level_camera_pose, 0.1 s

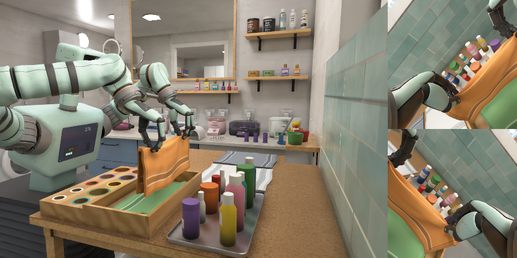R -101 128 619, 0 100 0, 93 0 -36, 1, tips 14 34 103, 17 49 105, 4 47 104. L -38 126 784, -1 100 1, -93 -1 37, 1, tips 13 -34 103, 18 -49 105, 5 -48 104. Base. Camera 307, 0 14 99, 100 0 0
R475532405500600500593500464001t500500500i500500500m500500500 L491531446499600501407499537001t500500500i500500500m500500500 B500500500

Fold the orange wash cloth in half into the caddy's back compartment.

R475533402500600499593500464000t503528484i500478489m500491495 L491532443500600501407499537000t503473485i498521490m499509496
